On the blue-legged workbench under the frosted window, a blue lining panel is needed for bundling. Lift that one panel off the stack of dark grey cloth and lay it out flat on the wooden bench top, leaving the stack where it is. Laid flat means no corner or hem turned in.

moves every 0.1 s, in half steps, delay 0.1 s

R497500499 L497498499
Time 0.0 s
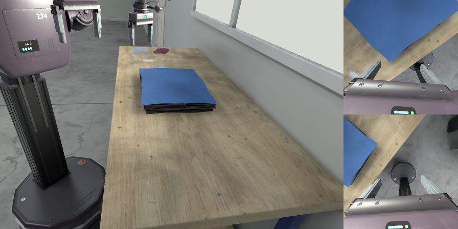C531 R434539416500600500444500417110e367473379 L468559502500600500443500417110e413484554

R501502502499498498500
R510504506499494494500
R523512511498488487500e520514491
R538518515496482482492e526520490
R549524519495478480500
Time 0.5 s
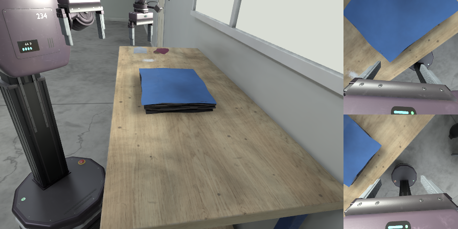C531 R438541418506600499449502414110e369475378 L468559502500600500444500417110e413484554

R553526523496476478485
R557528526495476476500
R557528526494476474482 L496498500
R559530525496474473500
R560532525496474473491
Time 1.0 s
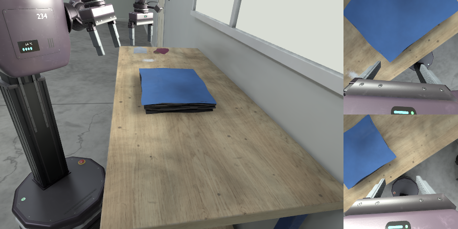C531 R456550425530595498474506404086e377480378 L468559502500600500444500417110e413484554

R563534525495476476500e527516510
R567536528495476476490e528516513
R572538530494474474500e535522512
R574542529494474474494e539530512
R575546528495476476500e542534518
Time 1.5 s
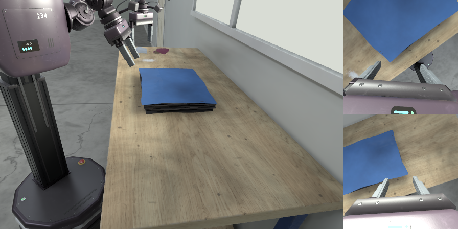C531 R474560432549587502496505400061e384484380 L468559502500600500444500417110e413484554

R576550530496478478500e543538521
R576552530497480479500e548544526
R574554529497484484500e548548531
R571556528499490489500e552564531
R570560527499496494500e556580533
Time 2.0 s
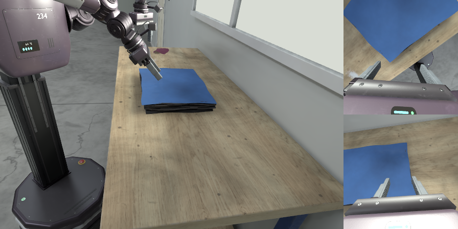C531 R495574440562578510515500401060e396495387 L468559502500600500444500417110e413484554

R560562520e550586531
R547560515e540584528
R534550511e527574520
R518536505e519558511
R506522499e510534506
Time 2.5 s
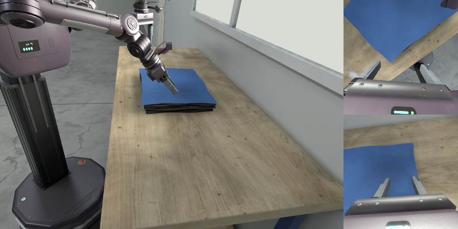C531 R510590446564577510516500401060e407515394 L468559502500600500444500417110e412484554

Re504516505
hold
hold
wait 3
R495496498
hold
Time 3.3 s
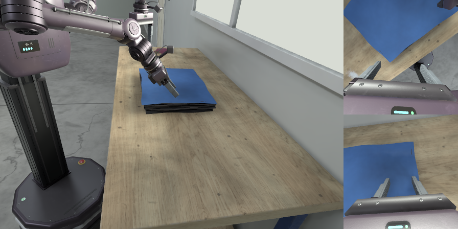C531 R510592445564576510516500401060e408520394 L468559502500600500444500417110e412484554

hold
R496498500
R496502500
R496506500
R496508502
R496508502
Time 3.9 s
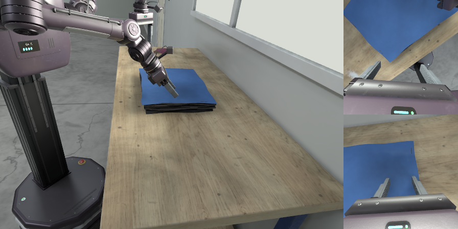C531 R510593445564576510516500401060e408520393 L468559502500600500444500417110e412484554

R496510502
R497510499
R497510499
R496510500
R496510500
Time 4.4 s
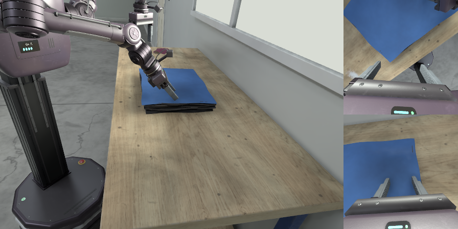C531 R510596446564576510516500401061e409522394 L468559502500600500444500417110e412484554

R497510499
R497512499e503520501
R496514500e504526498
R495516498
R497498499500500500500
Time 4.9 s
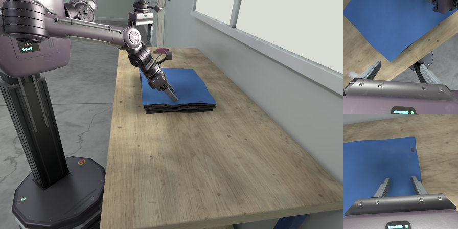C531 R510598446564576510515500401060e409526393 L468559502500600500444500417110e413484554

hold
hold
hold
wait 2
R495500498499500503490
R495500498499500503490
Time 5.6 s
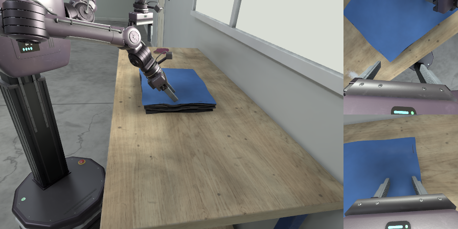C531 R510597446564576510516500401060e409525393 L468559502500600500444500417110e413484554

R496500500500500500490
hold
R497500499500500500490
R497500499500500500490
R497500499500498500490
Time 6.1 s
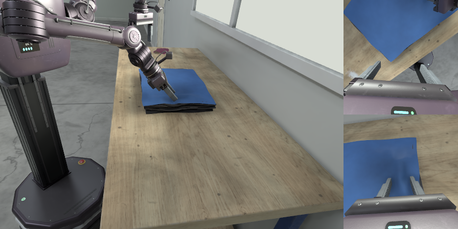C531 R510597446564576510516500401051e409525393 L468559502500600500444500417110e412484554

R497500499500500500490
R497500499498500501490
R497500499498500501490
R497500499500500500490
R497500499500500500490
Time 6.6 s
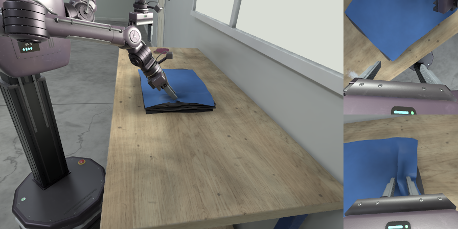C531 R510597446563577510516500401031e409525393 L468559502500600500444500417110e413484554

R497500499500500500490
R497500499500500500490
R497498499500500500494
R497498499500500500494
hold
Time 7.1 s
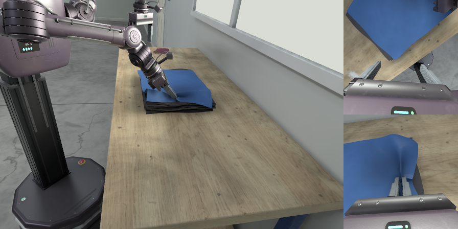C531 R510598446563577510516500401008e409525393 L468559502500600500444500417110e413484554

hold
hold
hold
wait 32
R496488497
R497472493e500482504
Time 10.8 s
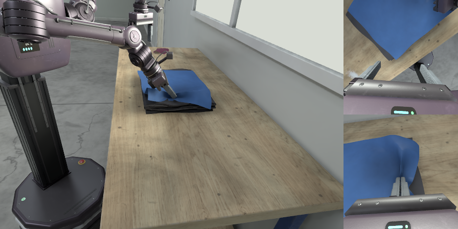C531 R510597446563577510516500401002e409525393 L468559502500600500444500417110e412484554

R498454481
R497444466
R497452442500500496500
R496468422502498490500
R498482408503498488500e472492427
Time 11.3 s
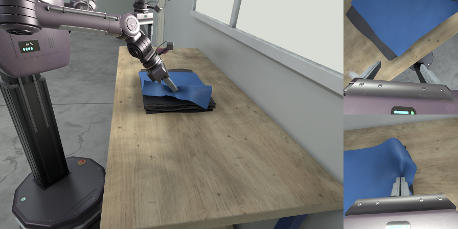C531 R510587438564576510516499401002e406519387 L468559502500600500444500417110e412484554

R499492405503500488500
R499496410502500486500
R497498410501500488500
R499498410501500493500e468506451
R501498409502500495500e472506460
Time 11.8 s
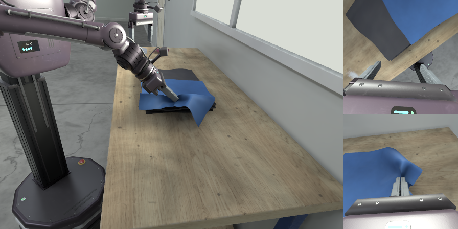C531 R510584413573568512516500401002e397519367 L468559502500600500443500418110e412484554

R500498407e475506465
R500498407e477506471
R500496407e480506476
R501498409e484508481
R503498408e489508485
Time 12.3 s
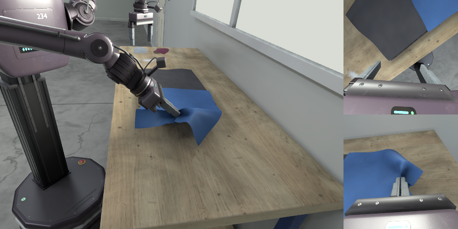C531 R511584387574566512517500401002e389520357 L468559502500600500444500417110e412484554

R503498408
R503500408
R503504408
R505514412
R505528418
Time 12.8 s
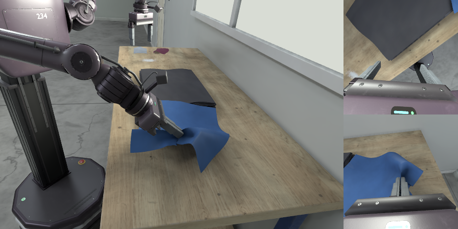C531 R513585359574566513517500401002e386524353 L468559502500600500443500417110e412484554

R503546432
R501556446
R500556462
R499548479
R498536490
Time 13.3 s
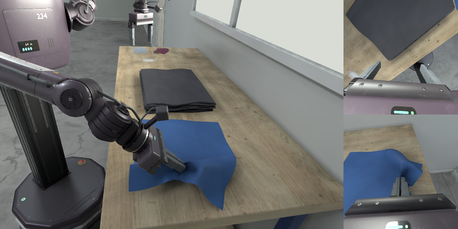C531 R514599344574566513517500401002e390535356 L468559502500600500444500417110e412484554

R497522495
R496508497
R496502500
hold
hold
hold
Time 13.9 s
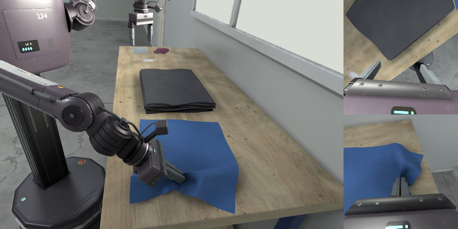C531 R514604343574566512516500401002e391537356 L468559502500600500444500417110e412484554

hold
hold
R495498503
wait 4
R496500500
R496504500
R496508502
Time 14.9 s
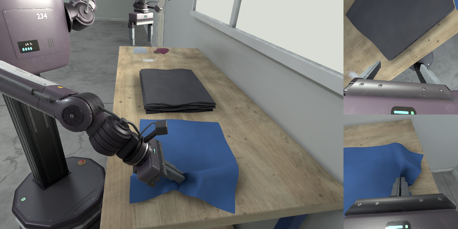C531 R514604343574566512516500401002e390537356 L468559502500600500444500417110e412484554

R496510502
R497510499
R497508499
R496508500
R496510500
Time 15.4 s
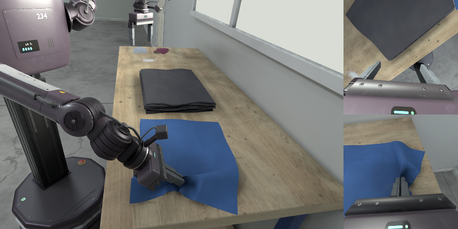C531 R514607343574566512517500401002e391539357 L468559502500600500444500417110e412484554

R494514501
R496498500500500500500
hold
hold
hold
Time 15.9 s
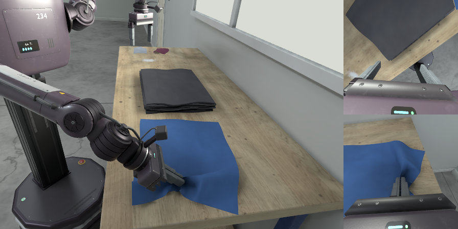C531 R514607343574566512517500401002e391540357 L468559502500600500444500417110e412484554

hold
hold
R495504498500500500540
R495510498500500500540
R495510494500500500540
R495510489499500503540
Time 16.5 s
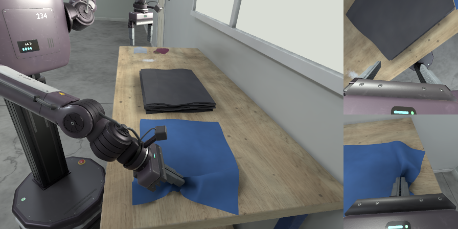C531 R514607343575565513517500401002e391540357 L468559502500600500444500417110e412484554

R497510484499502503540
R499510483501502502540
R499510485501500502540
R498510486499498503533
R497510484
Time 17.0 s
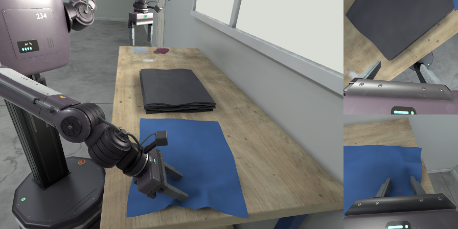C531 R515607338575565512516500401061e393542359 L468559502500600500443500418110e413484554

R498510486
R497510484
R496510486
R494510492
hold
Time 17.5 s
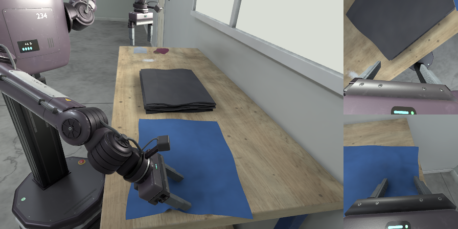C531 R516607335575565513517500401072e397546366 L468559502500600500444500417110e413484554

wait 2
R493510503499500503500
R492510511499496503500
R489510519499492503500
R488510526501490502500
R490510525501492502500
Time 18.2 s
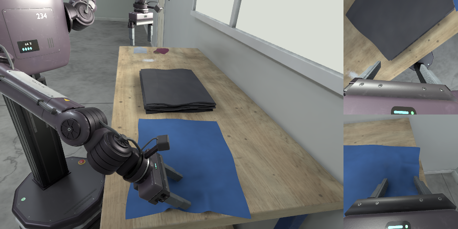C531 R515607336574565515520500402072e397545365 L468559501500600500443500418110e413484554

R492510520499494503500
hold
hold
R492510506
hold
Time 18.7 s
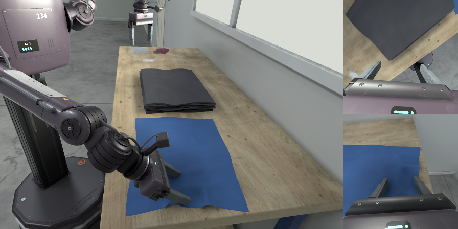C531 R515607339574565518524500403072e396544363 L468559502500600500444500417110e412484554

hold
R489496505
R483478506
R474448510499500503500
R461426521498502505500
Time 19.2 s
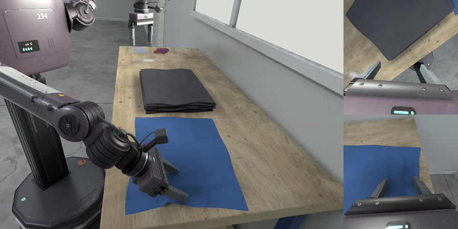C531 R513604340573566518524500403072e393541359 L468559502500600500444500417110e412484554

R451418532499504507500e450424455
R447420538498504510500
R445424544497504512500
R446426550497506512500
R444430551499506512500
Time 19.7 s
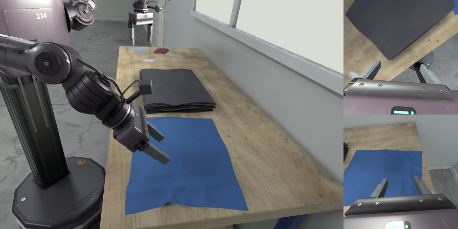C531 R500583349568572513519499402072e379521348 L468559502500600500444500417110e412484554

R445430553500504509500
R448438549500502509500e474454501
R454448544499502507500e480460505
R464462532e486474502
R477474522501500502500
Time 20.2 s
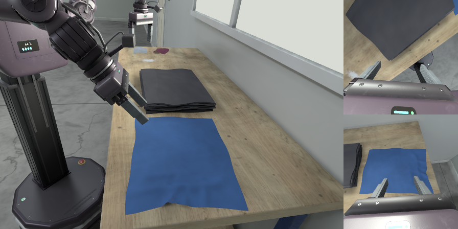C531 R487565363563577509516499401072e368507346 L468559502500600500444500417110e413484554

R487488510501500502500
R495496503
hold
hold
hold
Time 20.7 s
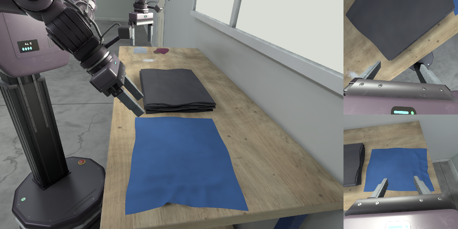C531 R486564364562578510516500401072e367506346 L468559502500600500443500417110e413484554

hold
hold
hold
hold
hold
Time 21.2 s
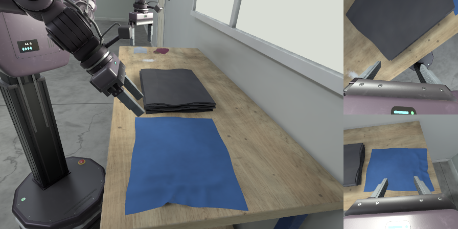C531 R486564364562578510516500401072e367506346 L468559502500600500444500417110e413484554

done
